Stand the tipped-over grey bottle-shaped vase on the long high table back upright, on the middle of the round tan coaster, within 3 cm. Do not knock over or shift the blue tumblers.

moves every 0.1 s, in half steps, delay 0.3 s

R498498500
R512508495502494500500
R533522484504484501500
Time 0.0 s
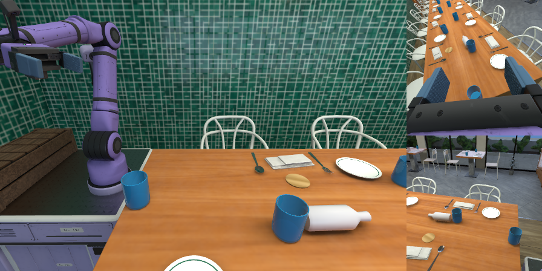C524 R415508373594523474473500404094e390486487

R556536473506476501500
R572544468508470502500
R584548469507468504500
R589546473505470503500
R595544476503472505500
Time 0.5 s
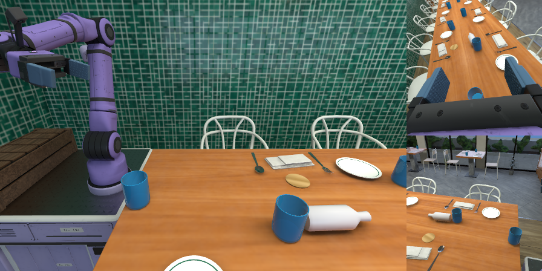C524 R424513369596525487486503401094e387482479

R594544480500474506500
R595544483498478508500
R599542484498480508500
R598540485496482509500
R598540487496484509500
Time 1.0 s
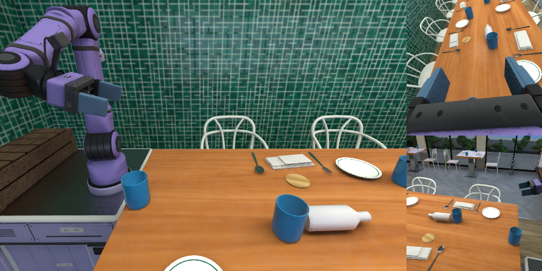C524 R450526362594530514512507401094e386477454

R597540491495486511500
R599540492493488513500
R597538493491490512500
R598540494491492512500
R598540494490496514500e534512436
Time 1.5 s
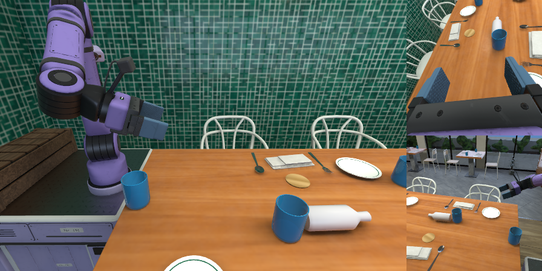C524 R478538359588540528528505404094e392476433

R600538496490496516500
R596538495490498516500
R597538498490500516500
R599540498487502517500
R599540498487504519500
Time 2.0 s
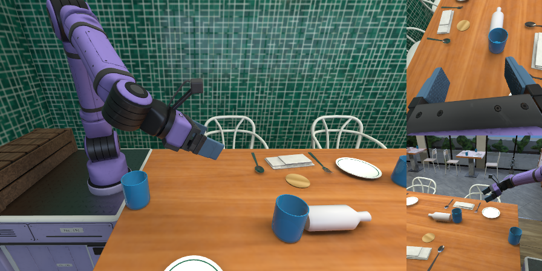C524 R505549357579553530534501406094e401479415

R599542500486506521500
R599542500486506521500
R595540499486508523500
R595542499486510523500
R596544503485512525500
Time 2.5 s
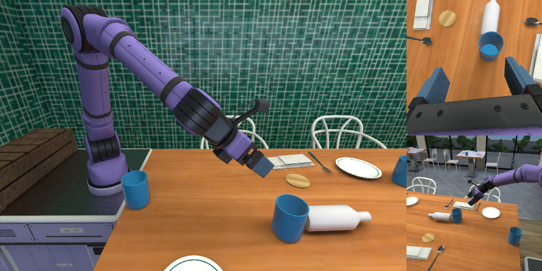C524 R533562357569569522533497406094e418486403

R594544503487514528500
R594544503487516528500
R592546502485518527500
R592546504484518529500e615582525
R585546505486520530500
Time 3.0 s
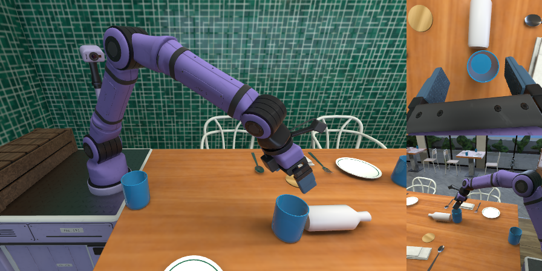C524 R557573358553584509526494404094e445498402

R575544504489520528500
R566538506490518524500
R552530505493514521500
R540524506494512517500
R526516504495508511500
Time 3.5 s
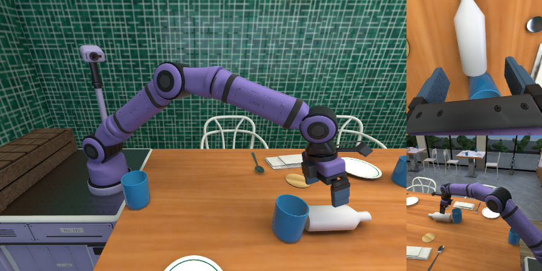C524 R583588360527596491511487401094e475521409

hold
R500498502
hold
hold
hold
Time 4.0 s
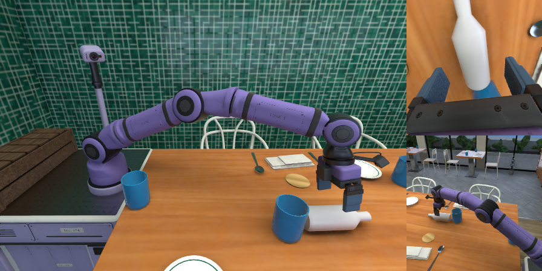C524 R591593360515598485505484401094e488540409

hold
R496494501
hold
R496494501
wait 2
R500518502
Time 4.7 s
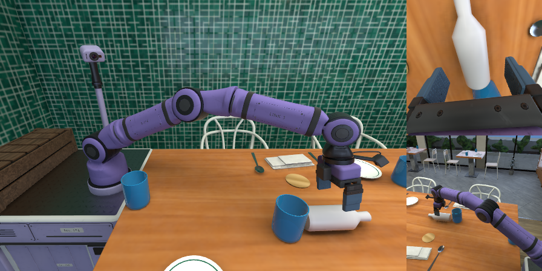C524 R591592360515598485505484401094e488540409

R501542502
R504558501
R505558497
R505552495
R505544495
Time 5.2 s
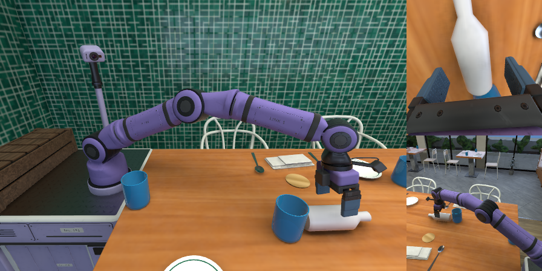C524 R591597360515598485505484401094e488541409

R503534497
R500520498
R498508500
R498502501
hold
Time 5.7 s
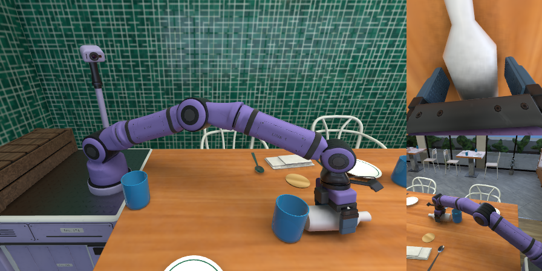C524 R593611359515598485505484401094e491547408

R498496501500500500460
R498496501500500500460
R498496501500500500460
R498498501500500500460
R498496501500500500490
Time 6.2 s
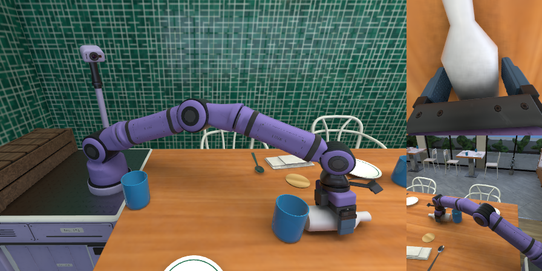C524 R593612359515598485505484401073e491548408

R498496501500500500490
R498496501500500500490
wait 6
R499496504
hold
hold
hold
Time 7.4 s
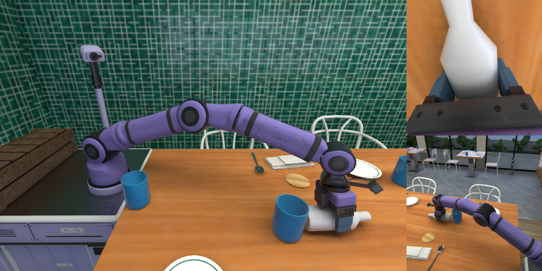C524 R593612359515598485505485401065e491548408

R503476505498500493500
R509456513498500485500
R510438525498500475500
R512434536498498468500
R508434543497498464500
R504442549497496462500
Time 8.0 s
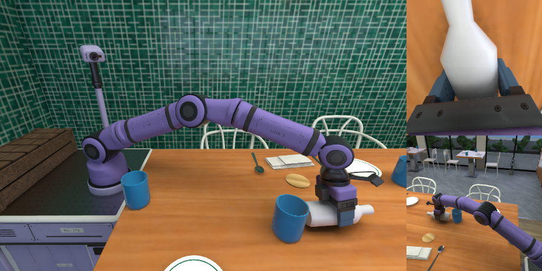C524 R595607360522596484504483402065e490544409

R503450552500496461500
R503458552500496461500
R500464551499496463500
R499466553501496461500
R497468553503496462500
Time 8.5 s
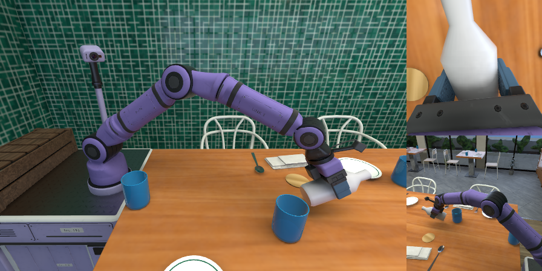C524 R598593372554583484500481402065e479523417

R498472551503496462500
R497476553503494462500
R496480550503494462500
R494482548505494462500e469512410
R494484550505494462500e478524416
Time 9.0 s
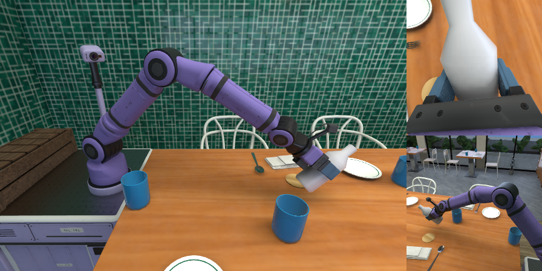C524 R598585386580558488497483401065e467511413

R495488552505494462500
R495490546508496461500
R493496544508496461500
R491502543507496463500
R491508543507496463500
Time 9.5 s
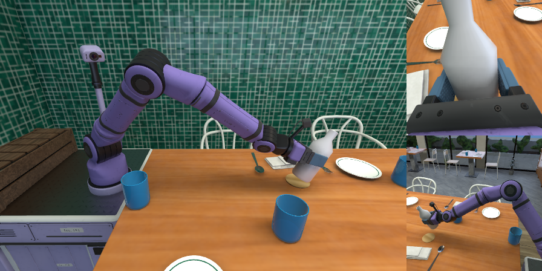C524 R597582400596528494497489401065e460514392

R490512539509496463500
R490518531508496467500
R490518522506498475500
R495510513503498486500
hold
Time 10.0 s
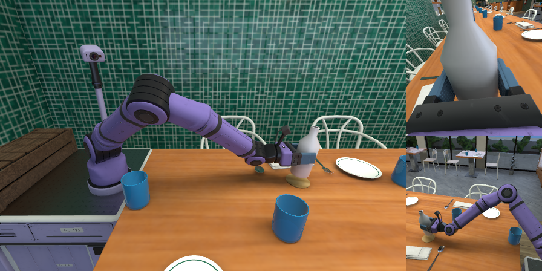C524 R595584410600494498498498400065e463528378

R498496501
hold
hold
hold
R500508500499500498500
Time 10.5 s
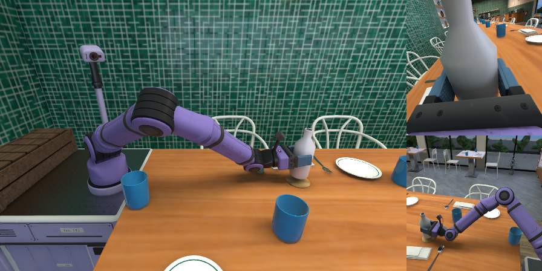C524 R594587412599486499499500400065e466536374

R500518498
R500524498499500498500e514518501
R498520501e512514503
R499514504
R498508501
R498502501
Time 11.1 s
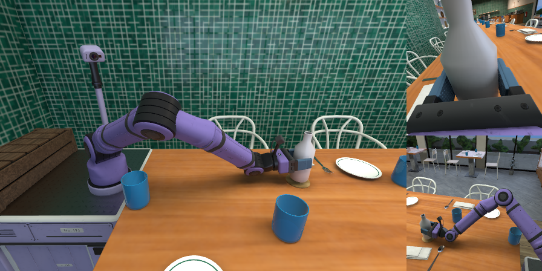C524 R594591411599485499499499400065e468539374

hold
hold
R498502501500500500529
hold
hold
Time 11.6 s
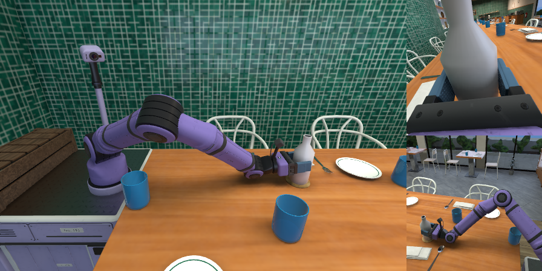C524 R594593411599484499499499400065e469540374

hold
R485494500
R467488502
R446482503
R431478503
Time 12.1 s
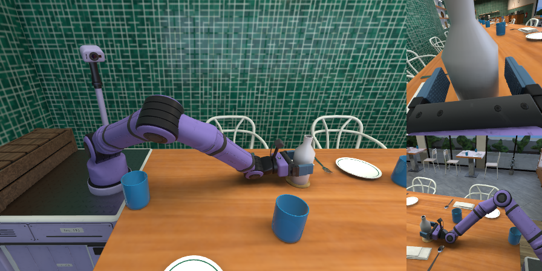C524 R594594411599484499499500400094e469541374

R421476503
R419474504
R423476503e455452499
R429476503
R439480503
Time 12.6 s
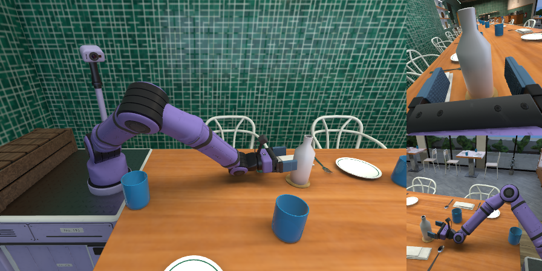C524 R580590411599484499499500400094e460532371

R451484504
R466488504
R483492502
hold
hold
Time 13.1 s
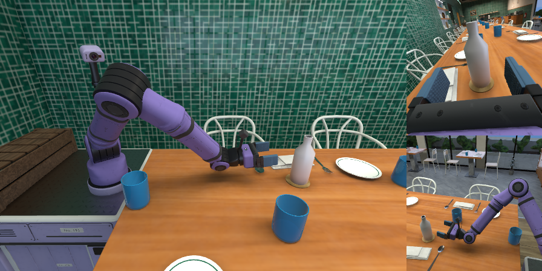C524 R562584412599484499499499400094e449522370

hold
hold
hold
hold
hold
R498498501
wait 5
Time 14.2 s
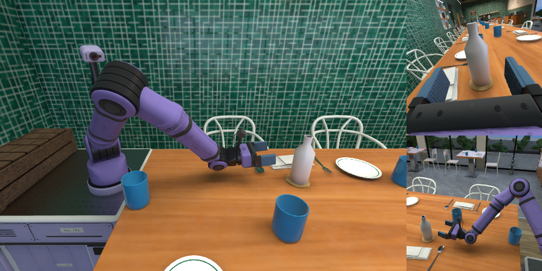C524 R561584412599484499499499400094e448521370

hold
hold
hold
hold
hold
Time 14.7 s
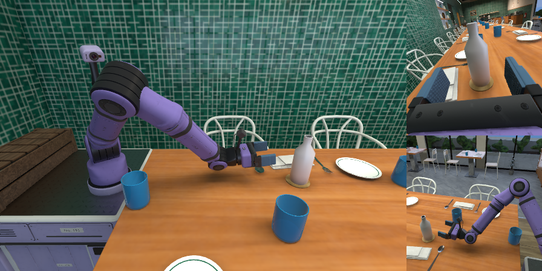C524 R561584412599484499499499400094e448521370

done
